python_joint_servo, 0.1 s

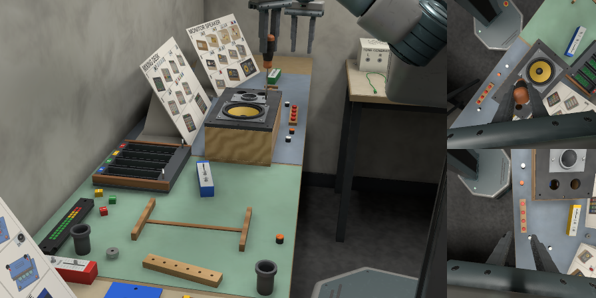R joints 117 72 -112 129 -81 88 -35, 444 -381 1032, 0 0 -100, 100 0 0, 46. L joints 123 3 -110 102 121 -69 54, 486 -87 1097, 0 0 -100, 54 84 0, 29. Torso joints 721. Base. Camera 97 1354 1451, 31 -85 -42, -94 -35 1
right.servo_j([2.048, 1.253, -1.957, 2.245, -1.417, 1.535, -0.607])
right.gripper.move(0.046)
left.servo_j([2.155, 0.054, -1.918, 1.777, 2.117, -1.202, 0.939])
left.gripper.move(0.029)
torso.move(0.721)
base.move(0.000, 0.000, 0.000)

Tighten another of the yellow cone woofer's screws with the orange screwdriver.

left.servo_j([2.239, 0.024, -2.013, 1.780, 2.211, -1.106, 1.457])
left.gripper.move(0.000)
